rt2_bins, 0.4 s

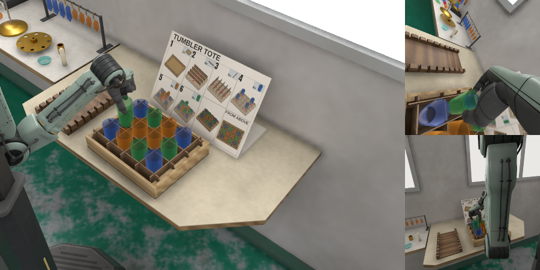R 393 -231 161, 4 -17 -98, 98 21 0, 31, tips 20 22 148, 19 89 150, 8 54 75, -14 52 67. Base. Camera -679 -615 1160, 69 8 -72, 14 -99 3

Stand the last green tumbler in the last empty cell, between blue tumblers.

0 128 128 93 128 128 128 220 128 128 128 128 128 128 128 128 128 128 128 128 128 128 128
